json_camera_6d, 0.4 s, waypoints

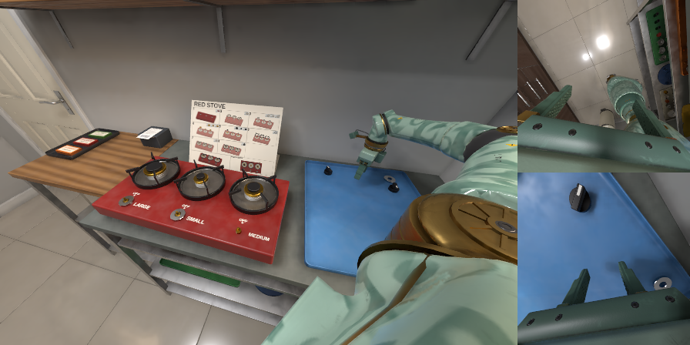R 415 1 702, 0 77 64, 70 -46 55, 53. L -457 242 77, 0 77 64, 76 -42 50, 110. Base. Head -41 40. Camera 518, 0 -77 -64
{"right": {"position": [0.415, 0.001, 0.702], "rotation": [-0.718, -0.449, 0.531, 0.696, -0.461, 0.551], "gripper": 0.053}, "left": {"position": [-0.457, 0.242, 0.077], "rotation": [-0.651, -0.487, 0.582, 0.759, -0.418, 0.499], "gripper": 0.110}, "base": [0.000, 0.000, 0.000], "head": [-0.709, 0.697]}

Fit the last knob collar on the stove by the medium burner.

{"right": {"position": [0.416, 0.001, 0.701], "rotation": [-0.719, -0.448, 0.531, 0.695, -0.460, 0.553], "gripper": 0.053}, "left": {"position": [-0.456, 0.242, 0.077], "rotation": [-0.651, -0.488, 0.581, 0.759, -0.418, 0.499], "gripper": 0.110}, "base": [-0.060, -0.051, 0.002], "head": [-0.708, 0.697]}
